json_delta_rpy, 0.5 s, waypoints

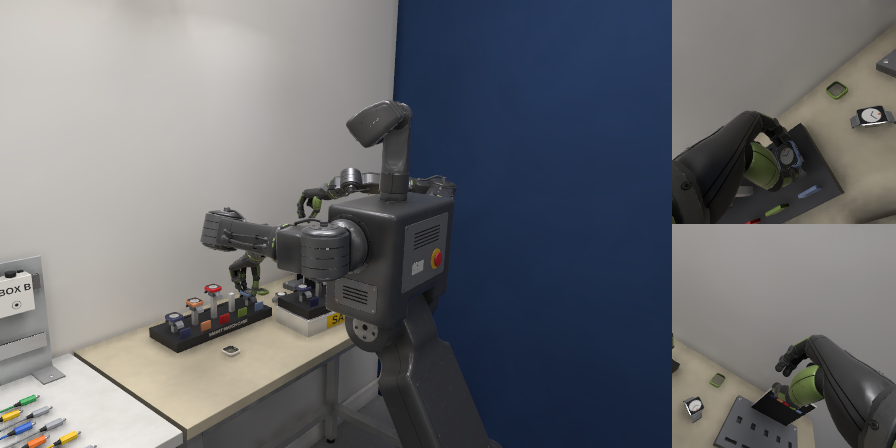R 537 -311 287, 37 0 -93, 93 0 37, 16, tips 15 31 125, 24 62 125, 6 62 125, -10 40 66, -22 39 59. L 575 -80 81, -1 -1 -100, -100 8 1, 38, tips 14 -18 124, 24 -71 125, 6 -71 125, -10 -43 56, -21 -42 51. Base. Camera -532 947 657, 58 -78 -23, -80 -60 3

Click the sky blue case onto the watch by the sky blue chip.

{"right": {"position": {"x": 2.1, "y": -0.4, "z": -1.2}, "rotation": {"roll": 0.0, "pitch": 0.1, "yaw": 0.0}, "grip": 0.17, "thumb": {"thumb_x": 0.1, "thumb_y": -0.1, "thumb_z": 0.0}, "index": {"index_x": 0.0, "index_y": -0.4, "index_z": -0.1}, "middle": {"middle_x": 0.0, "middle_y": 0.1, "middle_z": 0.0}, "ring": {"ring_x": 0.0, "ring_y": 0.0, "ring_z": -0.1}, "little": {"little_x": 0.2, "little_y": -0.1, "little_z": 0.0}}, "left": {"position": {"x": -0.2, "y": 0.6, "z": -3.1}, "rotation": {"roll": 0.0, "pitch": 0.5, "yaw": 0.0}, "grip": 0.24, "thumb": {"thumb_x": 5.2, "thumb_y": -45.6, "thumb_z": -18.1}, "index": {"index_x": -2.8, "index_y": 23.0, "index_z": -6.9}, "middle": {"middle_x": -0.4, "middle_y": 22.0, "middle_z": -8.0}, "ring": {"ring_x": -0.1, "ring_y": 0.0, "ring_z": -0.4}, "little": {"little_x": 0.4, "little_y": -0.1, "little_z": 0.1}}, "base": {"forward": 0.1, "left": -0.1, "turn_left": 0.0}}
